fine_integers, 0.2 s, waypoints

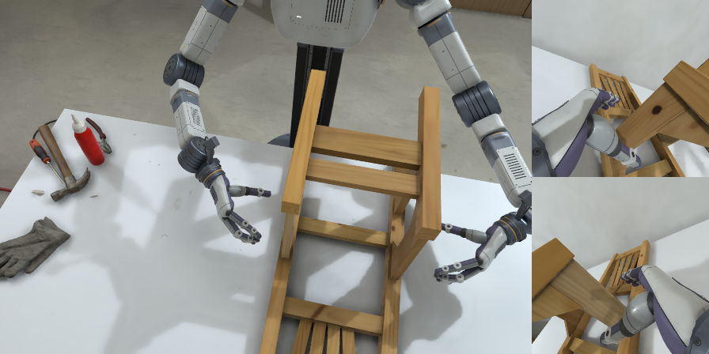R 654 -44 984, 0 95 -31, 100 0 -1, 96, tips 15 -12 123, 21 106 124, 4 106 125, -13 107 122, -28 104 102. L 654 375 988, -1 -94 -33, -100 1 0, 96, tips 15 13 123, 21 -106 124, 4 -106 125, -13 -107 122, -28 -105 102. Base. Camera 1133 70 1887, -54 -12 -83, -22 98 0
65431,-4380,98351,-14365,-14311,-10382,9600,1507,-1203,12274,2125,10559,12427,412,10644,12525,-1271,10713,12152,-2770,10401,10240,65382,37470,98782,14453,-14588,10246,9600,1514,1255,12290,2083,-10576,12414,427,-10604,12546,-1273,-10685,12158,-2824,-10467,10198,0,0,0

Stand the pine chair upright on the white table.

66246,-2754,95269,-14726,-14716,-10111,9600,1517,-1246,12283,2094,10593,12403,410,10663,12522,-1262,10679,12110,-2760,10417,10245,65839,36164,95414,14851,-14832,10011,9600,1504,1270,12277,2059,-10609,12437,425,-10623,12543,-1269,-10704,12153,-2817,-10497,10235,0,-2,-1
